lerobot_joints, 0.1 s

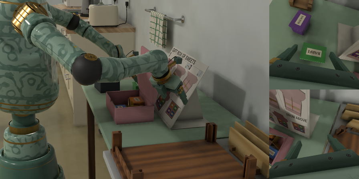R joints 55 58 -58 97 -127 60 -15, 569 -285 943, 50 33 -80, 55 -84 0, 88. L joints 73 49 -101 85 49 -43 -103, 593 312 832, 60 -2 -80, -3 -100 1, 109. Torso joints 359. Base. Camera 63 -1588 1412, 25 92 -30, 97 -25 1
{"right_j1.pos": 55.1, "right_j2.pos": 57.6, "right_j3.pos": -58.2, "right_j4.pos": 97.1, "right_j5.pos": -127.3, "right_j6.pos": 60.0, "right_j7.pos": -15.5, "right_grip.pos": 80, "left_j1.pos": 72.9, "left_j2.pos": 49.3, "left_j3.pos": -100.9, "left_j4.pos": 85.2, "left_j5.pos": 48.9, "left_j6.pos": -43.3, "left_j7.pos": -103.0, "left_grip.pos": 99, "t1.pos": 358.6, "forward.pos": 0.0, "left.pos": 0.0, "turn_left.pos": 0.0}

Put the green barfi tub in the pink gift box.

{"right_j1.pos": 55.1, "right_j2.pos": 57.6, "right_j3.pos": -58.2, "right_j4.pos": 97.1, "right_j5.pos": -127.2, "right_j6.pos": 60.0, "right_j7.pos": -15.5, "right_grip.pos": 80, "left_j1.pos": 73.0, "left_j2.pos": 49.2, "left_j3.pos": -100.9, "left_j4.pos": 85.3, "left_j5.pos": 49.0, "left_j6.pos": -43.4, "left_j7.pos": -102.9, "left_grip.pos": 63, "t1.pos": 358.6, "forward.pos": 0.0, "left.pos": -0.1, "turn_left.pos": 0.0}
